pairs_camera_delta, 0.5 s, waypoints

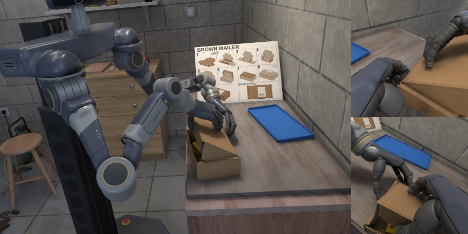R 98 32 1011, 6 72 70, 97 -20 12, 71, tips 15 6 125, 21 91 125, 4 94 125, -13 93 122, -28 92 108. L 152 53 1081, -28 94 -21, -81 -11 58, 77, tips 15 -1 124, 21 -93 126, 4 -93 125, -13 -94 121, -26 -91 108. Base. Camera 1390, -9 -91 -41

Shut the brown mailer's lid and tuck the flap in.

R: position x=-8 y=+8 z=+2 rotation rx=+0.3 ry=+0.8 rz=-1.8 grip=-14 thumb thumb_x=-2 thumb_y=+4 thumb_z=+0 index index_x=+0 index_y=-1 index_z=+0 middle middle_x=-1 middle_y=-5 middle_z=+0 ring ring_x=+0 ring_y=-4 ring_z=+0 little little_x=+0 little_y=+1 little_z=+0 | L: position x=-1 y=+0 z=+0 rotation rx=+0.0 ry=+0.2 rz=+0.1 grip=-2 thumb thumb_x=+0 thumb_y=+1 thumb_z=+0 index index_x=+0 index_y=+4 index_z=+0 middle middle_x=+0 middle_y=+1 middle_z=+0 ring ring_x=+0 ring_y=+0 ring_z=+0 little little_x=-1 little_y=-3 little_z=-2 | base forward=+0 left=+0 turn_left=+0.0
